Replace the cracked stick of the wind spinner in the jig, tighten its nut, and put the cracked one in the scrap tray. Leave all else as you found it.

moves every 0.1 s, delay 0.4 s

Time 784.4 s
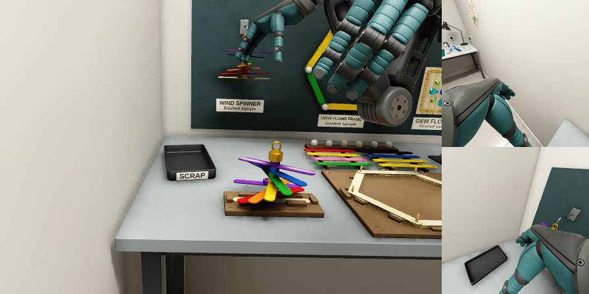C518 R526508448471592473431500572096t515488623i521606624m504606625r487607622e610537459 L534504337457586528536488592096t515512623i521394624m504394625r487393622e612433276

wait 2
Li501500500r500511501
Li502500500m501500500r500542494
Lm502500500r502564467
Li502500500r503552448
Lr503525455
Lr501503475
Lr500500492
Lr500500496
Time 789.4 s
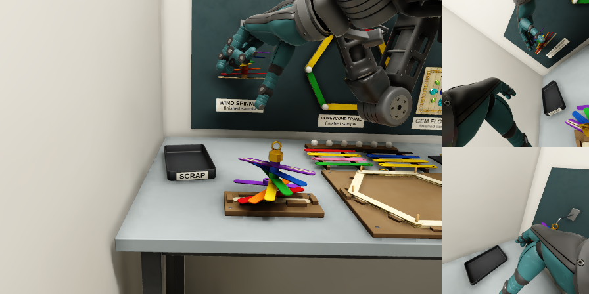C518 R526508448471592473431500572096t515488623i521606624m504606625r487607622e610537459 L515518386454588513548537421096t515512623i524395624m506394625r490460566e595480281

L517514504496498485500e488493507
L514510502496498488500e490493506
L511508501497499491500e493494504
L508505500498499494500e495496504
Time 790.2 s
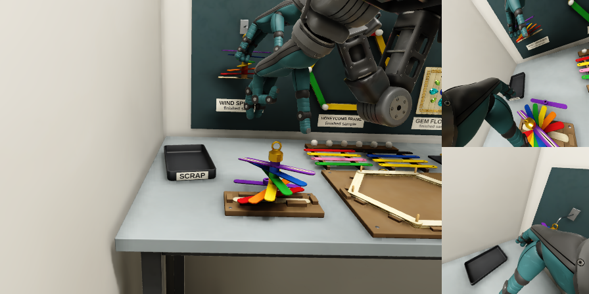C518 R526508448471592473431500572096t515488623i521606624m504606625r487607622e610537459 L531532390498600501563502423096t515512623i524395624m506394625r490460566e584473288

L500500501500501500500t500499500i500501500m500501500
L500500501500505500500t500488501i500515501m500512500
L499500500500512500500
L499500499500523500500t500486501i500513500m500512500
L500500499500532500500t500488500i500511500m500512500
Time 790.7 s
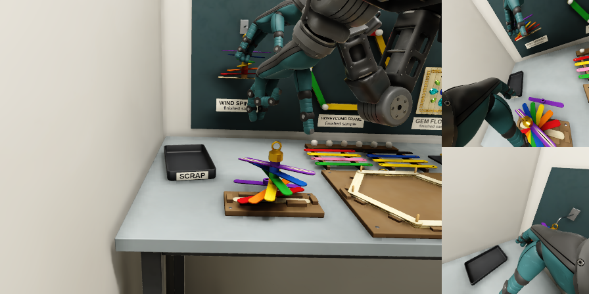C518 R526508448471592473431500572096t515488623i521606624m504606625r487607622e610537459 L531533389500600500563500423096t515512623i524395624m506394625r490460566e583473288

L499500500501538500500t500487500i500512500m500512500
L499500500501541500500t500487500i500512500m500512500
L500500501501544500500t500489500i500505500m500512500
L500499501500547500500t500497500i500505500m500505500
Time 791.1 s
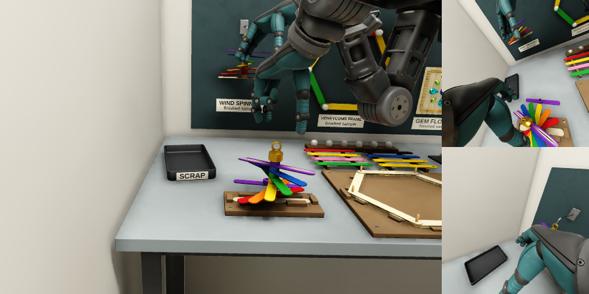C518 R526508448471592473431500572096t515488623i521606624m504606625r487607622e610537459 L531533389500600499549499413077t515500624i524410625m506406625r490460566e583472288

L500500501500549500500t500498500m500505500e474507530
L500500500500549500500i500501500m500501500
L500500500500549500500t500491499i499504500m500505499r500500498e474500535
L500500500500549500500t500499500i500501500m500501500r500500499
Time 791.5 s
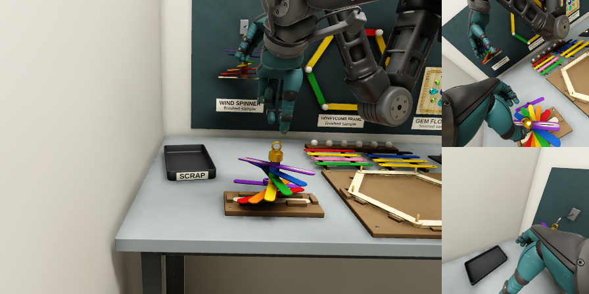C518 R526508448471592473431500572096t515488623i521606624m504606625r487607622e610537459 L531533389500600500495500400049t515485624i524423625m506420625r490460566e578474293

L500500500500546500500t500499500
L500500500500541500500i500498500r500500501e482496532
L500500500500532501500i500499500
L499500499499522501500
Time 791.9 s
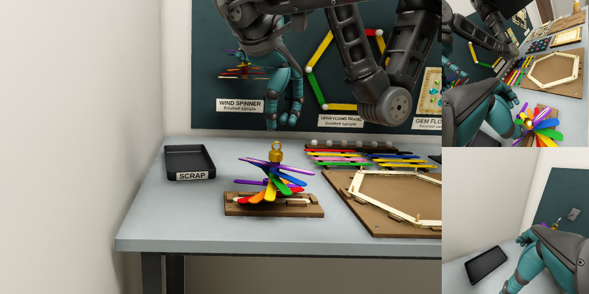C518 R526508448471592473431500572096t515488623i521606624m504606625r487607622e610537459 L531533390500600500433500426042t515482624i524425625m506425625r490460566e568476306

L500501499499512500500
L500500500
hold
hold
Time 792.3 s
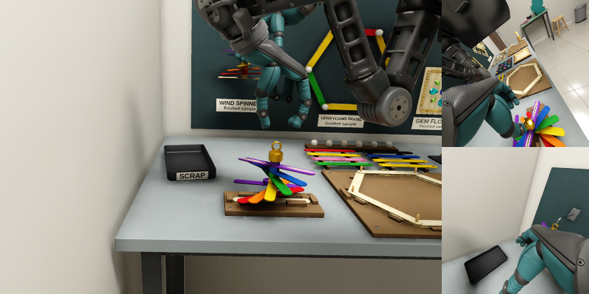C518 R526508448471592473431500572096t515488623i521606624m504606625r487607622e610537459 L531533390500600501403500475041t515481624i524425625m506425625r490460566e561475319

L499506500500505500500
L498512501500512500500
L498517501500516500500
L499517501500517500500
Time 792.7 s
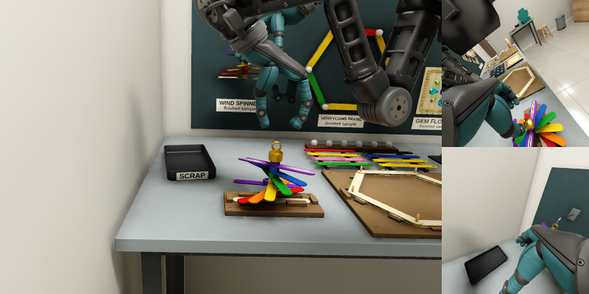C518 R526508448471592473431500572096t515488623i521606624m504606625r487607622e610537459 L531533390500600500401500485041t515481624i524425625m506425625r490460566e560475321

L499518500501517500500
L499518500501517501500e497502512
L500517500500516501500e497501511
L500515500500515500500e498501510
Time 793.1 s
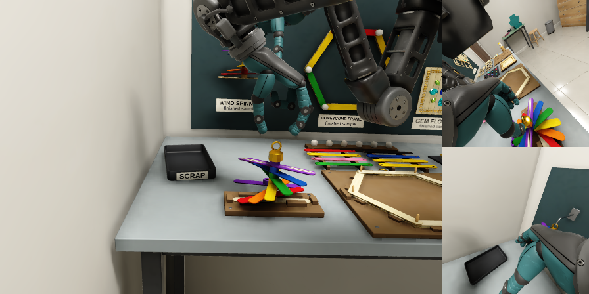C518 R526508448471592473431500572096t515488623i521606624m504606625r487607622e610537459 L531537390500600500400500499041t515481624i524425625m506425625r490460566e559476325

L500513500500513500500
L500509500500510500500
L500505500
hold
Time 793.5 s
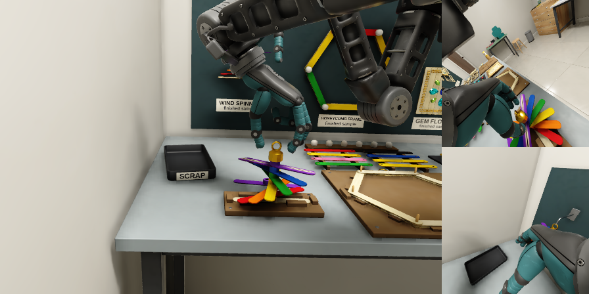C518 R526508448471592473431500572096t515488623i521606624m504606625r487607622e610537459 L530544390500600501403500522041t515481624i524425625m506425625r490460566e558478330

hold
hold
Lt500494500i500506500m500506500
L500500500499501501500t500488500i500512500m500512500
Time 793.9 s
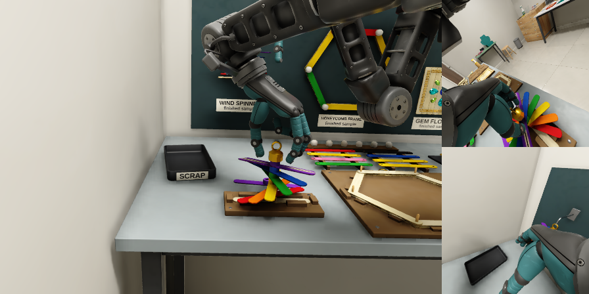C518 R526508448471592473431500572096t515488623i521606624m504606625r487607622e610537459 L530548390500600500407500536041t515481624i524425625m506425625r490460566e558479333

Lt500494500i500506500m501506500
Lt501489497i499506498m500505498r500500499
Lt502475491i498512496m500512495r500500497
L500500500500499500500t504463483i498519493m499519491
L500499500500497500500t505462481i498521492m499520491r500500497
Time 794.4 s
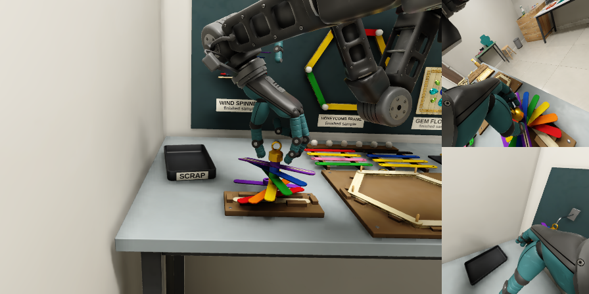C518 R526508448471592473431500572096t515488623i521606624m504606625r487607622e610537459 L530548390500600500407500536031t515476624i524430626m506431626r490460566e558479333

L500499500500494500500i497520493r500500497
L500500500501486500500t504466483i497519493m499518492r500500497
L500500500501479500500t504469486i497517494m500516493r500500497
L500500500500480500500t504473488i498515495m500514494r500500497
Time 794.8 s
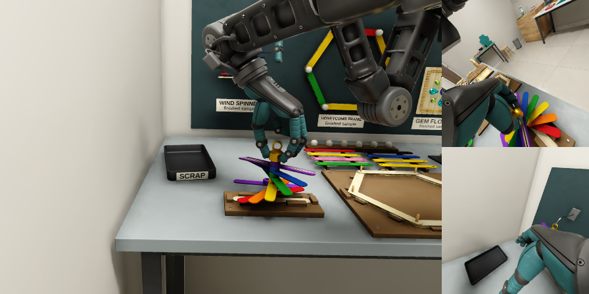C518 R526508448471592473431500572096t515488623i521606624m504606625r487607622e610537459 L530548390499600500407500536017t516468623i523436624m506436624r490460564e558479333

L500500500500486500500t504477491i497512496m501512495
L500500501500493500500t504480493i497510497m500510496r500499497
L500500500500497500500t503483494i497509497m500509496
Lt503484495m500508497
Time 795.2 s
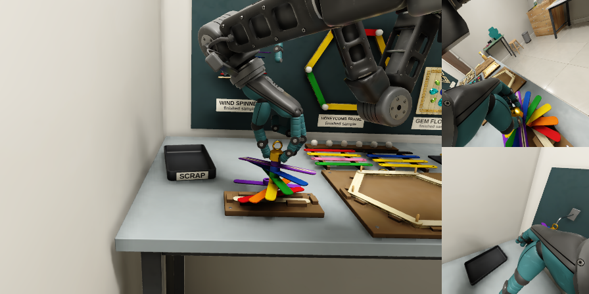C518 R526508448471592473431500572096t515488623i521606624m504606625r487607622e610537459 L530548390499600500402499519015t514467623i525437625m505436624r490460560e559480330

Lt503485495i498508497m500507497r500499499
L500500500500499500500r499498499
L500500500500495500500i499508498
L500500500500487500500t503482494i499509498m500508497e502499492
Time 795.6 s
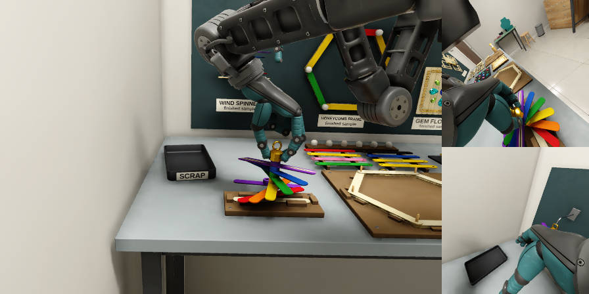C518 R526508448471592472431500572096t515488623i521606624m504606625r487607622e610537459 L530548390499600500400499506017t515468623i524436625m506436624r490459557e559481329

L500500499500475500500t504481493i499510497m500509496
L500500499500464500500i498510497
L501500499501454500500t504482494m500509497e517505464
L501500499501447500500
